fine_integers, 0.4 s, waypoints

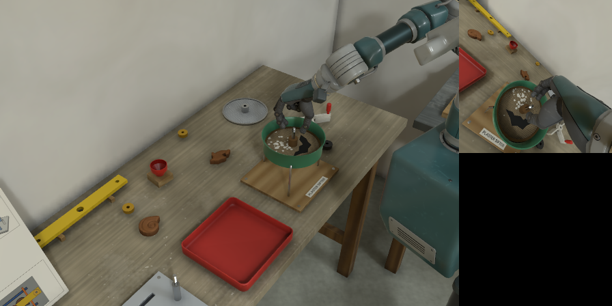R 457 11 175, 1 0 -100, 92 40 1, 35, tips 15 22 125, 23 72 125, 7 72 125, -10 40 66, -21 39 60. Base. Camera -253 721 935, 62 -44 -65, -60 -80 -2
45719,1121,17464,17146,26217,38,3519,1523,2196,12452,2344,7211,12527,658,7219,12537,-997,4001,6590,-2137,3882,5999,0,0,0

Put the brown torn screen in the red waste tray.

45751,1002,13289,17154,26226,15,2597,1523,2796,12452,2344,6711,12527,658,6719,12537,-998,4002,6604,-2113,3885,6004,14,5,3
